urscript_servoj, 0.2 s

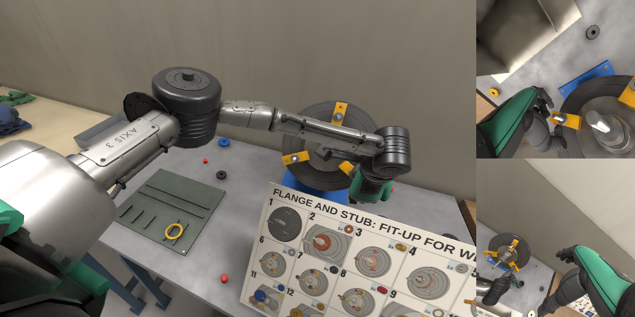R joints 126 35 -72 81 -95 106 -136, 473 -151 594, 0 0 -100, 100 0 0, 96, tips 15 -12 123, 21 106 124, 4 106 125, -13 107 122, -28 104 102. L joints 93 7 -103 82 66 -66 -91, 559 -74 177, 91 0 -43, 42 16 89, 23, tips 17 -20 107, 16 -73 108, 6 -44 79, -10 -40 65, -21 -39 59. Torso joints 363. Base. Head 26 39. Camera 89 37 564, 68 33 -65, 43 -90 -1
servoj([2.1918, 0.6134, -1.2542, 1.4067, -1.6612, 1.8467, -2.3669]) # right
rq_move(0) # right
set_thumb([0.015, -0.012, 0.123]) # right
set_index([0.021, 0.106, 0.124]) # right
set_middle([0.004, 0.106, 0.125]) # right
set_ring([-0.013, 0.107, 0.122]) # right
set_little([-0.028, 0.104, 0.102]) # right
servoj([1.6252, 0.1264, -1.7914, 1.4281, 1.1465, -1.1562, -1.5909]) # left
rq_move(194) # left
set_thumb([0.017, -0.020, 0.107]) # left
set_index([0.016, -0.073, 0.108]) # left
set_middle([0.006, -0.044, 0.079]) # left
set_ring([-0.010, -0.040, 0.065]) # left
set_little([-0.021, -0.039, 0.059]) # left
set_torso([0.363])
set_base([0.000, 0.000, 0.0000])
set_head([0.4465, 0.6842])

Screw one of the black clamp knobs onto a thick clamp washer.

servoj([2.1922, 0.6126, -1.2543, 1.4044, -1.6617, 1.8467, -2.3683]) # right
servoj([1.6305, 0.1318, -1.7898, 1.4499, 1.1456, -1.1672, -1.5775]) # left
set_thumb([0.016, -0.020, 0.107]) # left
set_middle([0.006, -0.044, 0.075]) # left
set_base([0.000, 0.000, -0.0001])
